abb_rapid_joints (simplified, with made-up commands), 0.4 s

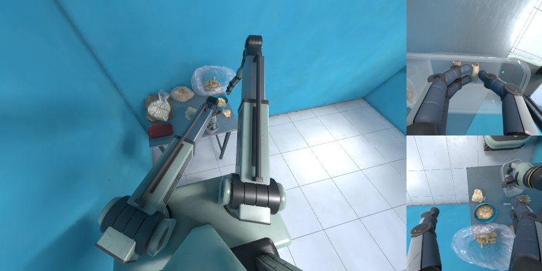R joints 20 104 178 0 -104 -110, 594 -373 1015, 0 0 -100, 0 100 0, 126, tips 0 -75 146, 12 74 147, -12 74 147. L joints -36 79 212 0 -79 51, 551 -194 750, 0 0 -100, -96 -27 0, 11, tips 0 16 146, 12 -13 147, -12 -13 147. Torso joints 608. Camera 26 -17 1562, 49 -12 -86, -23 -97 0
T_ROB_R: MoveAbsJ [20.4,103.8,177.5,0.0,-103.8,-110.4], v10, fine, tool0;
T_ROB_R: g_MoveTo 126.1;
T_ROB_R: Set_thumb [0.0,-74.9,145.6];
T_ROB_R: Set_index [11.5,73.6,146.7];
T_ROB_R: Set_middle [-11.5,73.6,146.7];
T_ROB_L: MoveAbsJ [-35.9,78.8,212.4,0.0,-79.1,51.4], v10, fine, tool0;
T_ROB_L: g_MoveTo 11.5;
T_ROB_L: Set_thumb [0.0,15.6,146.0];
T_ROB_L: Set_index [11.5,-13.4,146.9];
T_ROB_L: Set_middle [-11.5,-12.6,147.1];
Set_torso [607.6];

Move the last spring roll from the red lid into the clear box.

T_ROB_L: MoveAbsJ [-36.0,78.7,212.8,0.0,-78.9,51.4], v10, fine, tool0;
T_ROB_L: g_MoveTo 20.4;
T_ROB_L: Set_thumb [0.0,20.0,146.1];
T_ROB_L: Set_index [11.5,-17.2,147.1];
T_ROB_L: Set_middle [-11.5,-17.3,147.3];
